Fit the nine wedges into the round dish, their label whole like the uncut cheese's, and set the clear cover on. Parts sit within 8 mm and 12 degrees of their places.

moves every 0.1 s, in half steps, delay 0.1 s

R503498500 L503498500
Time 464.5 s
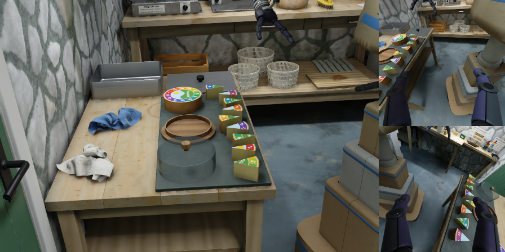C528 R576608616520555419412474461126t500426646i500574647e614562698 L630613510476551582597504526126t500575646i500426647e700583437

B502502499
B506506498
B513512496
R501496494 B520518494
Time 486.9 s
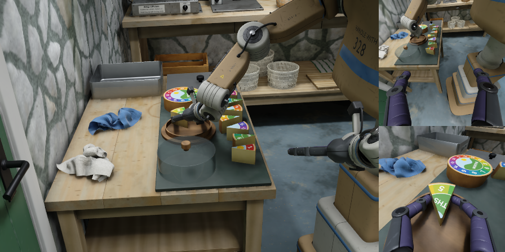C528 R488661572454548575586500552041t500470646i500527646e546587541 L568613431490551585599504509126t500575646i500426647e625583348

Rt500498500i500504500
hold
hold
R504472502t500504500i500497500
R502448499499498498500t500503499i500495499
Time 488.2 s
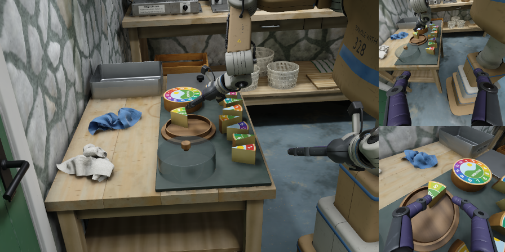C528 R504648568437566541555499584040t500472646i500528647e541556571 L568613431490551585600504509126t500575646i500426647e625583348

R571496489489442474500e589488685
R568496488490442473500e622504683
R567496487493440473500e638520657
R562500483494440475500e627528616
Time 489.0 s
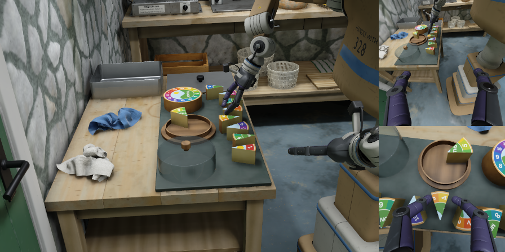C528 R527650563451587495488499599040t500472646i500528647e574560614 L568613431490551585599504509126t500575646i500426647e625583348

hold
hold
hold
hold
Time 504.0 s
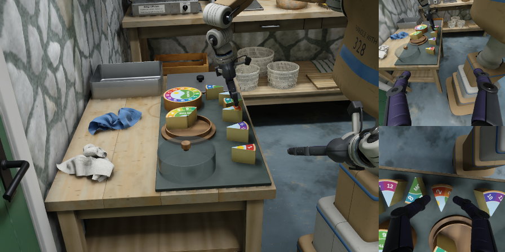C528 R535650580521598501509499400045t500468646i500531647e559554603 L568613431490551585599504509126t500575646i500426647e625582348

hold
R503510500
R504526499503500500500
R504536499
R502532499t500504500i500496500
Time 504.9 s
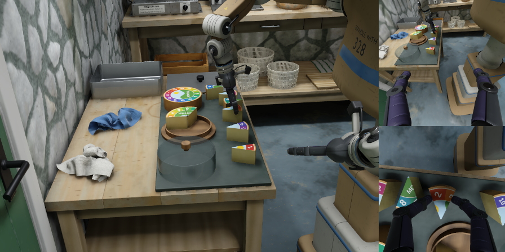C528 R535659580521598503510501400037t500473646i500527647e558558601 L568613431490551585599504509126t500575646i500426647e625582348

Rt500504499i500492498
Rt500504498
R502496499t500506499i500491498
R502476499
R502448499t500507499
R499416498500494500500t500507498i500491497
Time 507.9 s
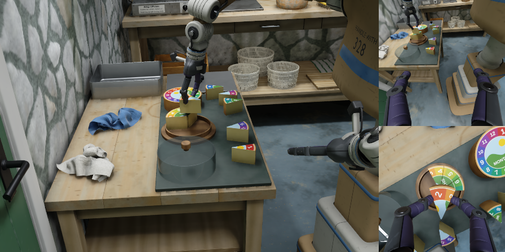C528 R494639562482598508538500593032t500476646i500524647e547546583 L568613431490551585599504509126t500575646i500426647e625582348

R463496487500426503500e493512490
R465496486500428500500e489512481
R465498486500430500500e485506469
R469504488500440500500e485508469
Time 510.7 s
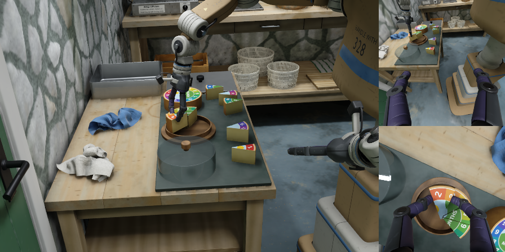C528 R483652558480598491460500592035t500474646i500526647e544556578 L568613431490551585599504509126t500575646i500426647e625582348

hold
hold
Ri500502500
Ri500502500
R504494502
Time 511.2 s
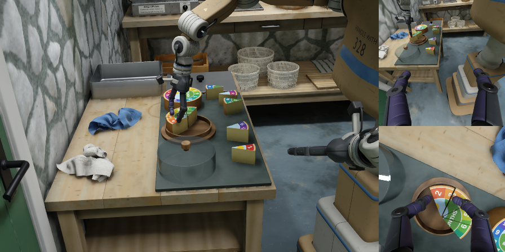C528 R483652558480598491460500592043t500470646i500530647e544556578 L568613431490551585599504509126t500575646i500426647e625582348

R514478510500502500500
R531464522500504500500
R563470546500510500500i500499500
R593486568499516498500
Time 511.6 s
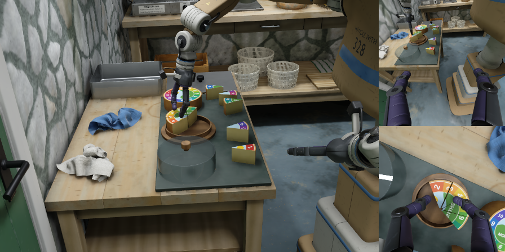C528 R489647563480598492463500593044t500470646i500531647e548551587 L568613431490551585600504509126t500575646i500426647e625582348

R610498581499520498500e576506606
R614500583500522497500t500499500e588518602
R610498581502520499500e593522588
R610498581502520499500e601524575
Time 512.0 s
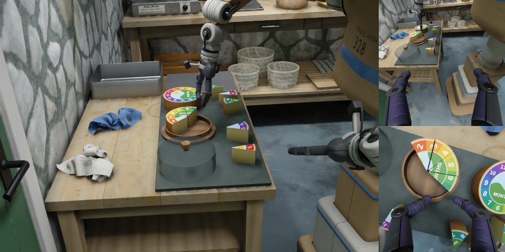C528 R511648579479598495477500597044t500470646i500530647e566553609 L568613432490551585600504509126t500575646i500426647e625582348

R608500582500520497500
R604506576500520497500
R580510556499516498500
R554514538500510500500
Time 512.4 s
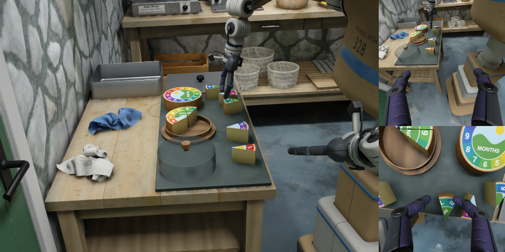C528 R531649595479598497490501600044t500469646i500530647e588559621 L568613432490551585599504509126t500575646i500426647e625582348

R530510521
R512502506502502499500
hold
hold
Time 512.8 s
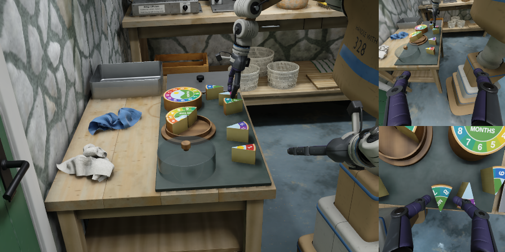C528 R534650597479598498493500600044t500469646i500530647e592560622 L568613431490551585599504509126t500575646i500426647e625582348

hold
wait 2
R500496500
hold
hold
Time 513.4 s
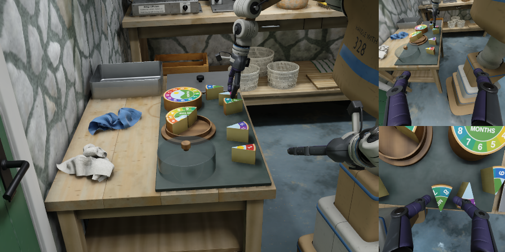C528 R534650597480598498493500600044t500469646i500530647e591560622 L568613431490551585599504509126t500575646i500426647e625582348

hold
R503514498
R505530497
R503538498
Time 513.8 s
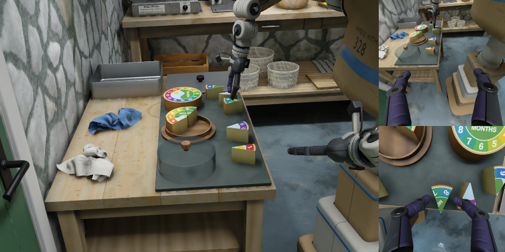C528 R534652597480598498493500600044t500469646i500530647e591560622 L568613431490551585599504509126t500575646i500426647e625582348

R503532498t500505500i500495500
R502520499
R503508500t500505500i500495500
R502500499t500505500i500495500
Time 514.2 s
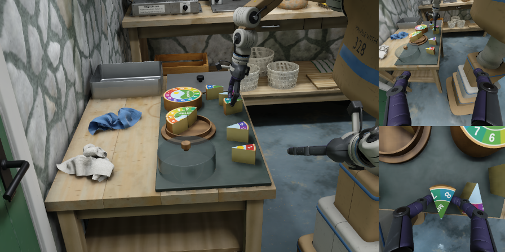C528 R534659597480598499493500600035t500474646i500526647e588560621 L568613431490551585599504509126t500575646i500426647e625582348

Rt500502499i500496499
Rt500504499i500493498
hold
R503492500t500506499i500492498
R503470500i500492498
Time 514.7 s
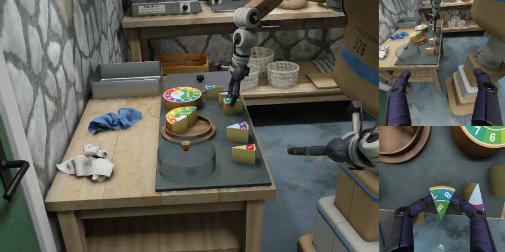C528 R534659597480598498493500600033t500475646i500525646e588560621 L568613431490551585599504509126t500575646i500426647e625582348

R502442499i500491498
R499414496500506500500
R497402492500514500500t500507498i500489497
R487422485500536500500t500508498i500488497
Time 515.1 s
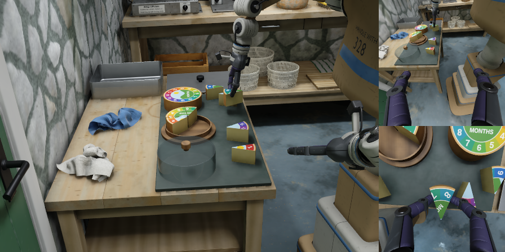C528 R534644597479598499497500600032t500476646i500524646e592559622 L568613432490551585599504509126t500575646i500426647e625582348

R476456478502558499500t500509497i500487496
R469482471502568499500
R467492472500570500500t500509497
R470496472500572500500i500487496
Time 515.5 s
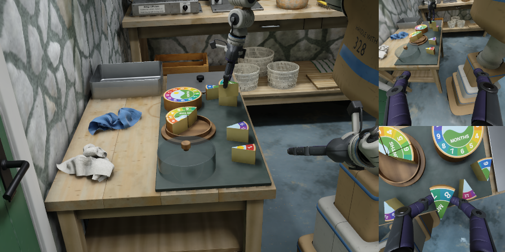C528 R528639592481598508539500592031t500476646i500523646e580555618 L568613431490551585600504509126t500575646i500426647e625582348

R472498471500572500500
R471496469500570500500e424480449
R470496472501572502500e429468445
R469494473501572502500e434470442
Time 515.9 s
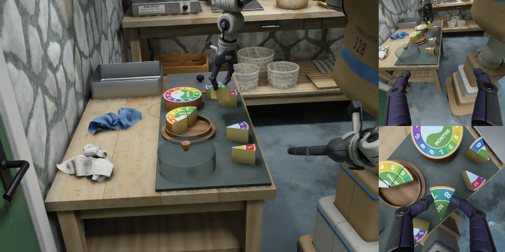C528 R522639586488598516579500562031t500476646i500523646e566551608 L568613431490551585599504509126t500575646i500426647e625582348

R470496475501572502500e438478438
R469496473500572500500e443482438
R470496475500570500500e447488437
R470496475500570500500e451490435
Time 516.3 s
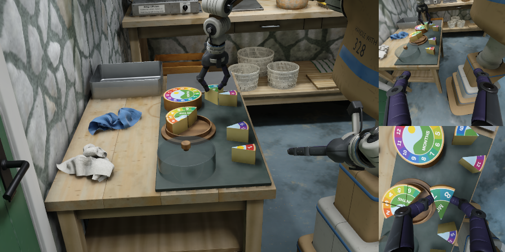C528 R515639581497598521599500516031t500476646i500523646e554547596 L568613431490551585599504509126t500575646i500426647e625582348

R470498475500570500500e457498437
R470496475501570502500e461502435
R470496475501572502500e464504432
R470496475500572503500e466506428
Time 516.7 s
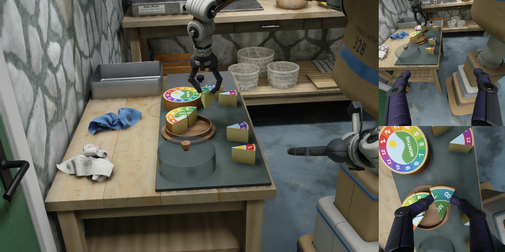C528 R509639576508598520594500466031t500476646i500523646e547547583 L568613431490551585599504509126t500575646i500426647e625582348

R471498477498568501500e470516431
R477506482500554500500e474530440
R484514484501542502500
R494510492501524502500
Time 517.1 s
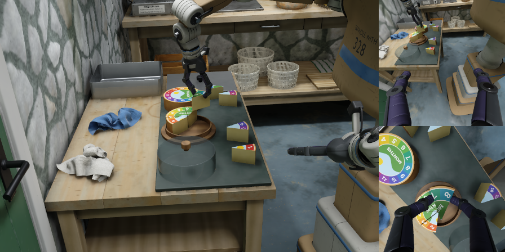C528 R504641572515598515573500432031t500476646i500523646e542551572 L568613431490551585599504509126t500575646i500426647e625582348

hold
hold
R504498502
R503500500
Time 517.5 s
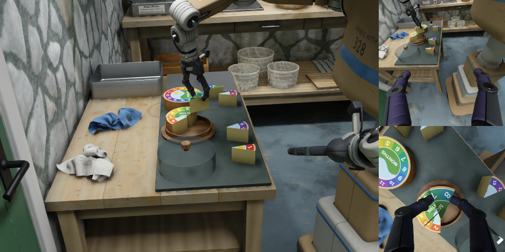C528 R503641571515598515570500429031t500476646i500523646e542552571 L568613431490551585599504509126t500575646i500426647e625582348

R503512500
R503524500
R504530502499500498500
R503532500
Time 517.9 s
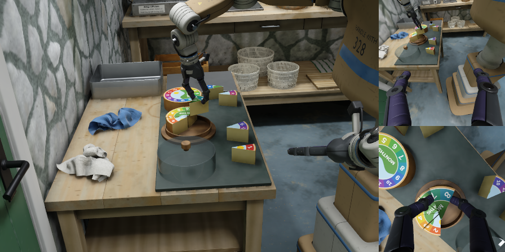C528 R503646571515598515570500429031t500476646i500523646e541556569 L568613431490551585599504509126t500575646i500426647e625582348

R499528498
R495522496t500506498i500490497
R495516496t500502499i500497499
R498512497t500499500i500501500
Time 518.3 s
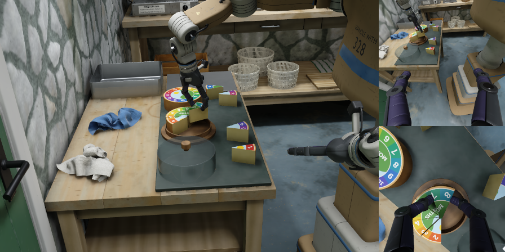C528 R501651571516598514570499429031t500476646i500524646e540561565 L568613431490551585599504509126t500575646i500426647e625582348

Rt500497500i500503500
Rt500496500i500504500
hold
R506498501
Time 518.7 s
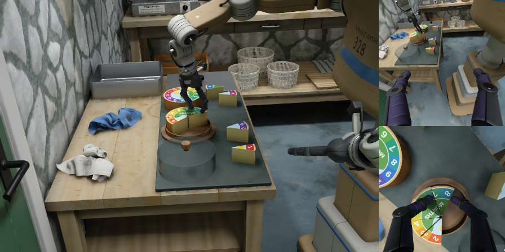C528 R501652571516598514570499429040t500472646i500528647e540562564 L568613431490551585599504509126t500575646i500426647e625582348

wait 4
R506498501
R507498503
hold
R507498503500502500500
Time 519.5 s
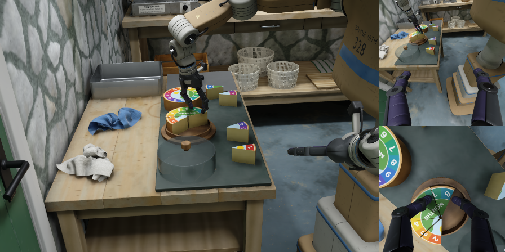C528 R501652571515598514570499429041t500471646i500528647e540561564 L568613431490551585599504509126t500575646i500426647e625582348

hold
R506498501
R507488507498502501500t500502500i500496499
R511470522498506501500t500506499i500491498
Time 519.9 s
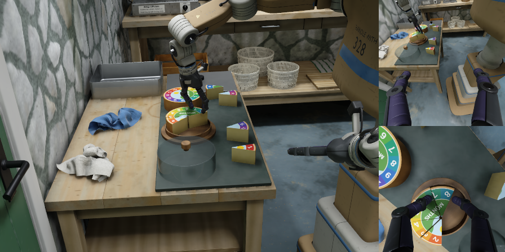C528 R502652571515598514569499428040t500472646i500528646e540561566 L568613431490551585599504509126t500575646i500426647e625582348

R518464553498518504500t500508498i500488497
R531478591495532506500t500498501i500503501
R539492620493542510500
R542496635494548512500t500495501
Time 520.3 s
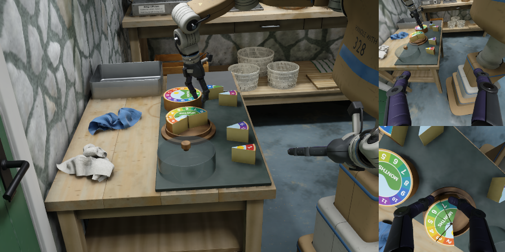C528 R505648584514599509557500418031t500475646i500523645e543557577 L568613431490551585600504509126t500575646i500426647e625582348

R541496633494548512500
R544498633497548512500
R542500627497546512500
R539502622499544513500
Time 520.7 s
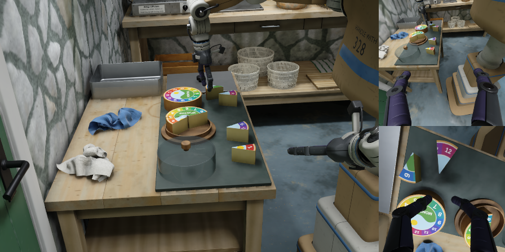C528 R513648611507600502527500404039t500472646i500527647e555557598 L568613432490551585599504509126t500575646i500426647e625582348

R534506606501538512500
R525512576501528509500
R517510544501518504500
R508504519
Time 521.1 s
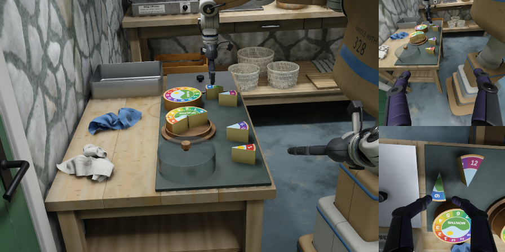C528 R518650631501600500502500400039t500472646i500527647e562561605 L568613432490551585599504509126t500575646i500426647e625582348

hold
hold
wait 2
R502496496
R501496494
